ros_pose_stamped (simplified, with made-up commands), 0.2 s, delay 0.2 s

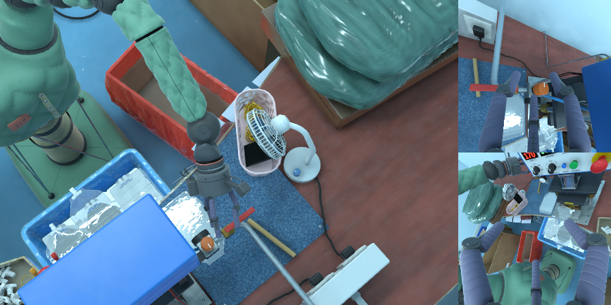R 431 -130 1248, 48 63 -61, 74 -67 -10, 102. L 817 205 1057, 72 -35 -60, 31 -61 73, 56. Camera 1016 63 2283, -26 21 -94, 62 78 0
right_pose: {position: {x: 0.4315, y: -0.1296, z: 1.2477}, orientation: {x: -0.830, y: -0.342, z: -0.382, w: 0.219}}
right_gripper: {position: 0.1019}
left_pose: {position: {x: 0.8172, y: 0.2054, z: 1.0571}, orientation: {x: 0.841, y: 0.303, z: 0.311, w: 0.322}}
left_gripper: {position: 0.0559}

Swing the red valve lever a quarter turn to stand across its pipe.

right_pose: {position: {x: 0.4333, y: -0.1289, z: 1.2471}, orientation: {x: -0.830, y: -0.342, z: -0.381, w: 0.219}}
left_pose: {position: {x: 0.8460, y: 0.2704, z: 1.0197}, orientation: {x: 0.895, y: 0.159, z: 0.275, w: 0.314}}
left_gripper: {position: 0.0004}
